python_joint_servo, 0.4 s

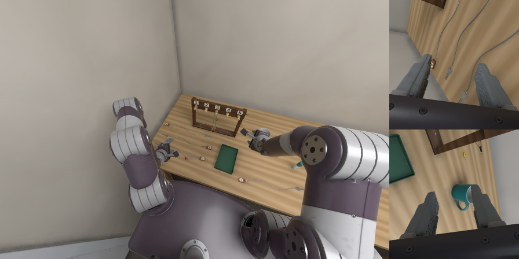R joints -4 -7 52 110 -3 -19 103, 480 -156 1034, 69 6 -72, 72 -14 68, 50. L joints 40 42 41 129 -31 -82 80, 361 292 904, 82 2 -57, -56 -19 -81, 66. Torso joints 755. Camera 12 24 1623, 57 18 -80, 31 -95 0
right.servo_j([-0.068, -0.121, 0.899, 1.921, -0.047, -0.329, 1.802])
right.gripper.move(0.050)
left.servo_j([0.696, 0.739, 0.715, 2.254, -0.541, -1.432, 1.400])
left.gripper.move(0.066)
torso.move(0.755)

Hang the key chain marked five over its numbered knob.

right.servo_j([0.118, -0.145, 0.944, 1.975, -0.012, -0.403, 1.603])
right.gripper.move(0.054)
left.servo_j([0.422, 0.657, 0.667, 2.299, -0.279, -1.293, 1.274])
left.gripper.move(0.061)
